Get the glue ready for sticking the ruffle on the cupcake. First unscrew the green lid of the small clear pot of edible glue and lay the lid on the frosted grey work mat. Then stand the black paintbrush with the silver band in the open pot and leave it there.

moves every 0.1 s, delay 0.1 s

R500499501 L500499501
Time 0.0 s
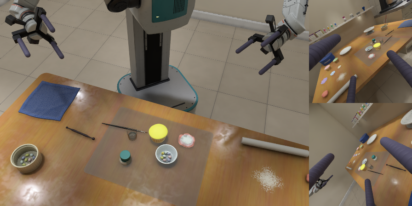C550 R414631420556507418417502444116e445555468 L589644426425507434437524574116e656600556

hold
R500499500
R500500499499500500500
R501500498498500500500
R501501496498501500500
R501501495498501500500
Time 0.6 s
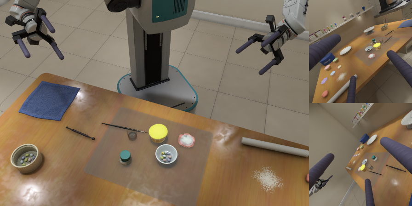C550 R415631419556506418417501444116e444555468 L589644426425507434437524574116e656600556

R502501493497501500500
R502502492496501499500e496502498
R502502491496501499500e494502499
R502502490496502500500e496503497
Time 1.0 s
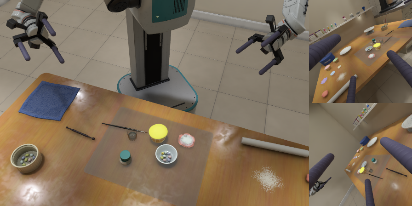C550 R415632415555502417417499445116e443556467 L589644426425507434437524574116e656600556

R503503489496502500500e497504495
R504504488495502499500e496505494
R504503487495503499500e496505494
R504503486495503499500e496504495
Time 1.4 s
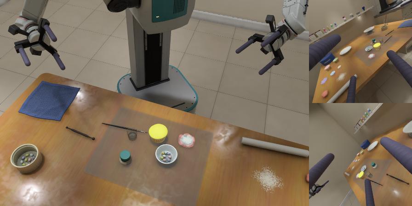C550 R417634410553496415415496447116e441558466 L589644426425507434437524574116e656600556

R504503485494504499500e495505494
R504504485494505499500e495506494
R505504484494505499500e496506494
R505504484494505498500e494506494
